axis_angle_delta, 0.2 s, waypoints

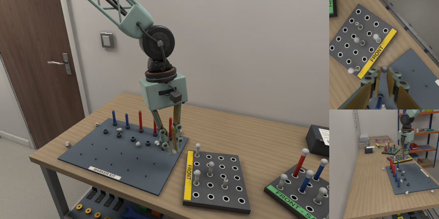R 847 -200 105, 12 -11 -99, -99 -1 -12, 16. Base. Camera 639 -701 547, 30 82 -48, 94 -33 1

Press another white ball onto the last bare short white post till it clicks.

position: 3.9 -4.1 0.6; rotation: -0.93 -0.01 0.36 15.2; gripper: 0.0
base: 0.0 0.0 0.0
